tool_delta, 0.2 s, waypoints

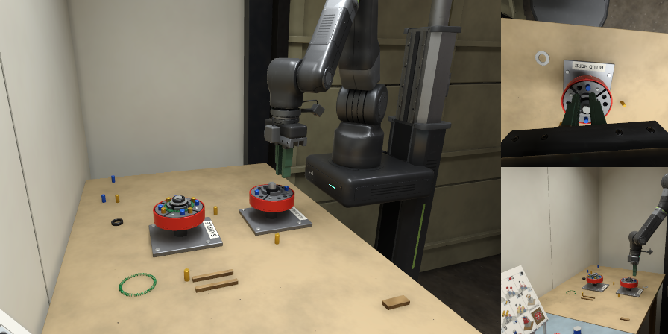R 82 273 807, 0 100 0, 48 0 -88, 14. Base. Camera 395, 0 31 95, 100 -1 0

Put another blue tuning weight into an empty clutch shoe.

R467474493500500499500 B500500501
